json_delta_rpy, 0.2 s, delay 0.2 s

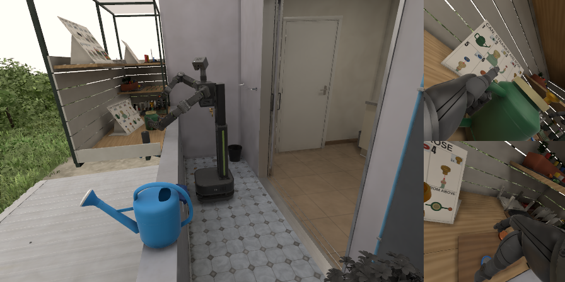R 539 -206 169, 18 20 -96, 77 -64 0, 81, tips 12 -11 103, 20 88 105, 5 90 105, -8 34 55, -18 33 50. L 584 181 99, -4 -100 1, -100 4 -1, 0, tips 57 -79 67, 19 -36 49, 4 -35 44, -10 -35 44, -24 -39 53. Base. Camera 264 2242 594, -11 -93 -34, -99 13 -5

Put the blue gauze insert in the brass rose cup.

{"right": {"position": {"x": -12.5, "y": -28.2, "z": -33.6}, "rotation": {"roll": 2.9, "pitch": -2.5, "yaw": -0.5}}}
